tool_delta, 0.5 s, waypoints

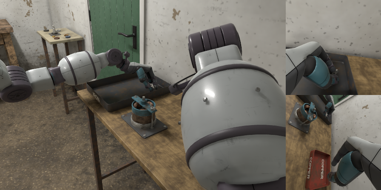R 215 323 520, 49 87 3, -7 0 100, 10, tips 21 36 153, 23 79 155, 9 55 93. L 53 501 1013, 50 74 -44, -66 0 -75, 2, tips 22 -42 153, 24 -73 155, 9 -56 78. Camera 532, 0 48 88, 100 -1 0

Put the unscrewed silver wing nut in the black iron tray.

R500500500500500500501t500500500i500500500m500500500 L493500506501501500503t500502500i500498499m500500500
